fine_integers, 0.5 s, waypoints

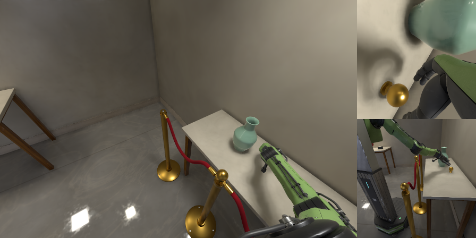R 409 -688 848, -19 -81 -56, 96 -4 -27, 68, tips 15 5 124, 24 88 125, 6 88 125, -10 41 66. Base. Camera 130 -24 1547, 71 -21 -67, -28 -96 0
40920,-68780,84803,16328,18045,-11383,6786,1468,521,12430,2363,8809,12538,628,8804,12499,-991,4074,6584,0,0,0

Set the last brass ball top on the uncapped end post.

40395,-71346,80430,16433,18260,-11273,6827,1480,520,12434,2435,8873,12544,631,8806,12495,-992,4065,6535,-6,0,-3
